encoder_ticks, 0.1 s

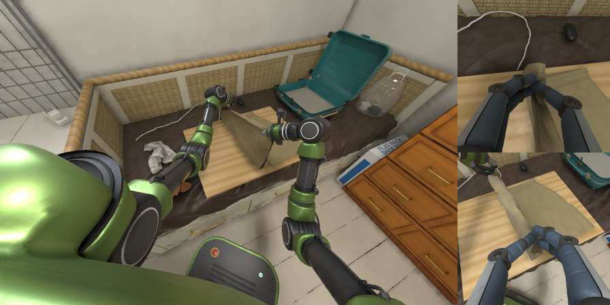R joints -18 28 115 44 -101 91, 622 41 289, 64 27 -71, 42 -90 4, 0, tips 0 -3 145, 12 6 148, -12 12 145. L joints 12 48 58 32 -62 95, 869 355 176, 52 28 -81, 54 -84 6, 0, tips 0 6 145, 12 -5 147, -12 -5 147. Torso joints 293. Base. Head 22 52. Camera 104 29 769, 57 23 -79, 37 -93 0
1845,2371,3357,2550,901,3083,0,0,-3,145,12,6,148,-12,12,145,2182,2598,2713,2417,1348,3129,0,0,6,145,12,-5,147,-12,-5,147,293,0,0,2048,2298,2639

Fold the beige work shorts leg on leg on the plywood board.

1866,2378,3347,2555,910,3067,0,0,9,138,12,-10,141,-12,8,143,2174,2600,2704,2416,1373,3128,0,0,-8,138,12,6,141,-12,6,141,293,0,0,2048,2298,2639
